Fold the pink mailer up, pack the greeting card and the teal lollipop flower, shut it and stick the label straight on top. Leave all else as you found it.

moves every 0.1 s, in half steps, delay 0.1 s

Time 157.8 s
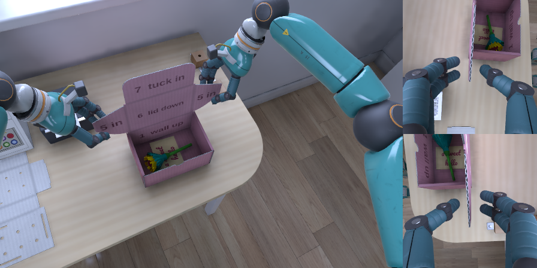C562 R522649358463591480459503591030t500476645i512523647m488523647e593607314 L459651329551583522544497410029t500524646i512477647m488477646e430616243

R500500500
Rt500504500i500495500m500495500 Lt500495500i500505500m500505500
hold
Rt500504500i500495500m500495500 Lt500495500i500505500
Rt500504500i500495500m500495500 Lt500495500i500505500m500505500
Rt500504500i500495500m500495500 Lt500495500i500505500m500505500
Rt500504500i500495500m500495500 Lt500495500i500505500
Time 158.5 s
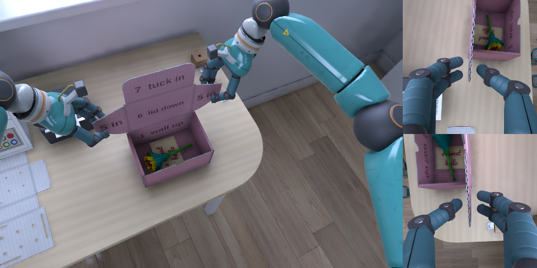C562 R522649358463591480459503591021t500480645i512518647m488518647e593607314 L459651329551583522544497410019t500518646i512482647m488482646e430616243

Rt500504500i500495500m500495500 Lt500495500i500506500m500505500
Rt500504500i500495500m500495500 Lt500495500i500506500m500505500
Rt500504500i500495500m500495500 Lt500495500i500506500m500505500
Rt500504500i500494500m500495500 Lt500495500i500506500m500505500
Rt500504501i500494500m500495500 Lt500495500i500506500m500505500
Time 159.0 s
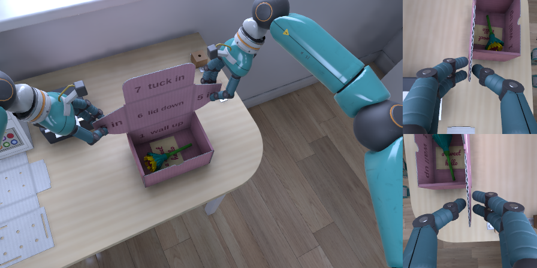C562 R522649358463591480459503591008t500486645i512511647m488511647e593607314 L459651329551583522544497410004t500511646i512490647m488489647e430616243

Rt500504501i500495500m500495500 Lt500496500m500505500
Rt500505500 Lt500496498i500503498m500502499
Rt500503499i500497499m500498499 Lt500488494i500509495m500508496
Rt500511494i500491495m500491495 Lt500480488i500516491m500514492
Rt500519489i500484492m500485492 Lt500478486i500518490m500517491
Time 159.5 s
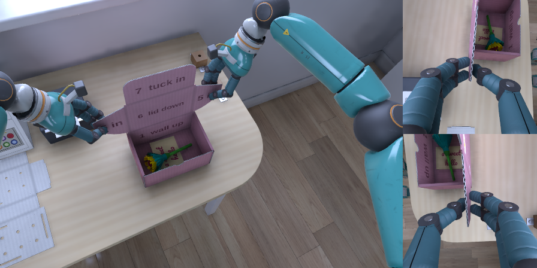C562 R522649358463591480459503591000t500490646i512506647m488507647e593607314 L459651329551583522544497410000t500508646i512493647m488492647e430616243

Rt500522487i500482490m500482491 Lt500478487i500518491
hold
R502500498500504500500i500482491 L500500500500498500500
R502500496500510500500e516492501 L502500496500492500500m500517492
R504498492500518500500 L504498490500482500500e475496475
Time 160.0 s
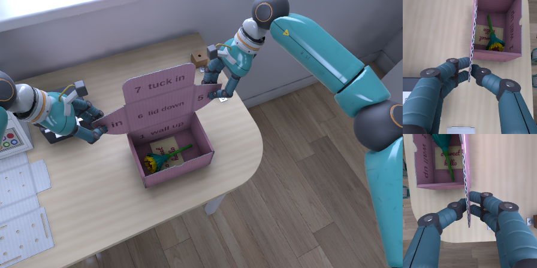C562 R522649358463591480460503592000t500492645i512505646m488505646e593607314 L459651329551583522544497410000t500507645i512494646m488493646e430616243

R503498486502528500500 L505498486500472500500
R505498482502536500500 L511498482500464502500
R505500478500546500500 L517500477500456502500
R501498474500554500500 L523498477500448500500
R499498470502558498500 L527498479500442500500
